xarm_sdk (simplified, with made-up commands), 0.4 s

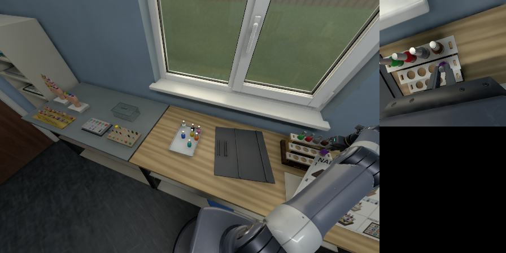R 665 -430 154, 35 -1 -94, -3 -100 0, 14. Base. Camera 16 177 810, 63 22 -75, 32 -95 0
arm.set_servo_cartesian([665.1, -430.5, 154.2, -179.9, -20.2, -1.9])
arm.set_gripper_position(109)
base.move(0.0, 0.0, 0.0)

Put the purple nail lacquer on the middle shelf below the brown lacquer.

arm.set_servo_cartesian([663.9, -430.0, 137.2, -180.0, -20.2, -1.9])
arm.set_gripper_position(67)
